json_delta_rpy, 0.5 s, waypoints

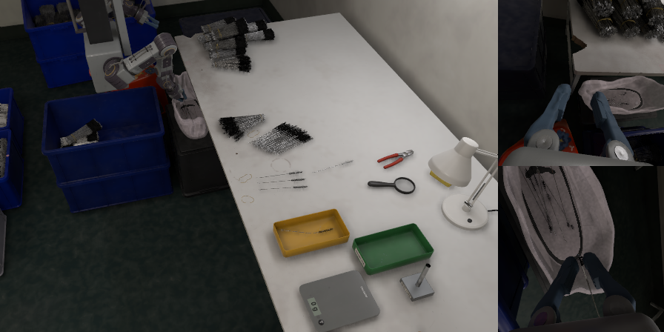R 337 -89 589, 49 21 -84, 87 -3 50, 7. L 294 369 785, 79 -21 -58, -26 -97 1, 28. Base. Camera 91 -2040 2058, 21 67 -72, 96 -30 1

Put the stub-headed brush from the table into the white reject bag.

{"right": {"position": {"x": 21.0, "y": 120.0, "z": -33.8}, "rotation": {"roll": 0.5, "pitch": -1.4, "yaw": -0.4}, "grip": 0.11}, "left": {"position": {"x": -0.2, "y": 0.2, "z": 0.2}, "rotation": {"roll": 0.0, "pitch": 0.0, "yaw": -0.1}}}
